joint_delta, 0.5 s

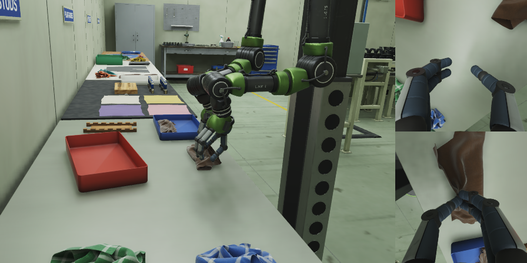R joints -37 -1 83 20 -108 39, 336 -1 883, 13 0 -99, 99 0 13, 0, tips 0 -6 146, 12 4 147, -12 3 147. L joints 3 -12 101 9 -106 15, 394 226 917, 35 4 -94, -88 -32 -35, 36, tips 0 27 146, 12 -25 146, -12 -26 146. Torso joints 830. Base. Camera 668 1257 1316, -22 -93 -29, -98 21 4

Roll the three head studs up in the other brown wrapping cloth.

R526527518454502475500t500524486i500481490m500483491 L500500500500500500499t500500499i500500500m500500500 B500500500
